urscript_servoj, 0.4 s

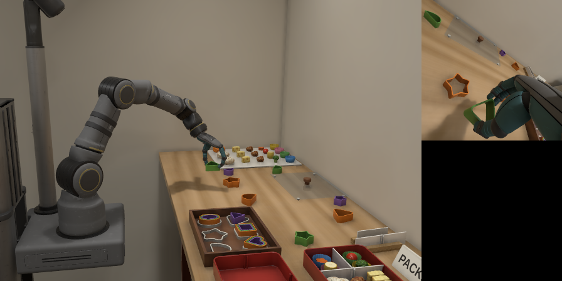R joints -36 25 5 88 -43 63 93, 493 236 96, 0 0 -100, 84 -55 0, 40, tips 13 12 104, 18 65 105, 3 64 105. Torso joints 478. Base. Camera 198 -1232 547, 18 95 -24, 98 -19 1
servoj([-0.6211, 0.4310, 0.0948, 1.5397, -0.7544, 1.0926, 1.6183])
rq_move(128)
set_thumb([0.013, 0.012, 0.104])
set_index([0.018, 0.065, 0.105])
set_middle([0.003, 0.064, 0.105])
set_torso([0.478])
set_base([0.000, 0.000, 0.0000])

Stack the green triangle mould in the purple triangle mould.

servoj([-0.5799, 0.4052, 0.0192, 1.5752, -0.7063, 1.2054, 1.7760])
rq_move(174)
set_thumb([0.013, 0.018, 0.105])
set_index([0.017, 0.062, 0.105])
set_middle([0.003, 0.061, 0.105])
